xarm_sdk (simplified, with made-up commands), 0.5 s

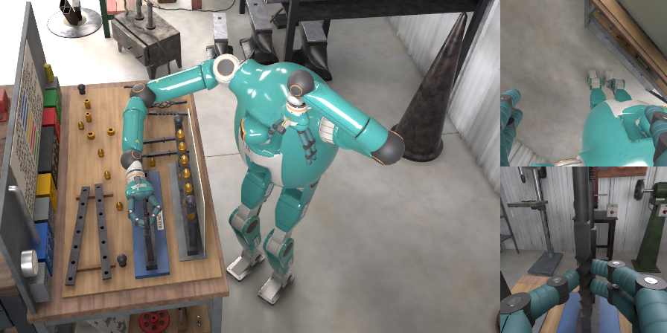R 629 -58 1018, 52 83 -20, 85 -53 2, 7, tips 0 -11 143, 12 12 145, -12 13 145. L 276 208 1275, 0 0 -100, 0 -100 0, 126, tips 0 75 145, 12 -74 147, -12 -74 147. Base. Camera 1304 800 2446, -55 -39 -73, -63 78 6
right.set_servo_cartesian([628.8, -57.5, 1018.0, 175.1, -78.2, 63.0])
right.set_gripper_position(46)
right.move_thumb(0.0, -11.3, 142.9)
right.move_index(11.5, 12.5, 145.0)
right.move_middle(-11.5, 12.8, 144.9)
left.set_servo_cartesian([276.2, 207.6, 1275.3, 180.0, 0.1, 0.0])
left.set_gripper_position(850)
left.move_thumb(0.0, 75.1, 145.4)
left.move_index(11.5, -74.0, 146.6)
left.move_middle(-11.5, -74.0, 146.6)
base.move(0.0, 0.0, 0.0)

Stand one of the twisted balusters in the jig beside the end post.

right.set_servo_cartesian([628.7, -58.0, 996.6, 174.9, -78.2, 63.2])
right.set_gripper_position(0)
right.move_thumb(0.0, 22.9, 119.8)
right.move_index(11.5, -20.3, 125.1)
right.move_middle(-11.5, -20.1, 125.0)
left.set_servo_cartesian([275.9, 207.7, 1275.4, 180.0, 0.1, 0.0])
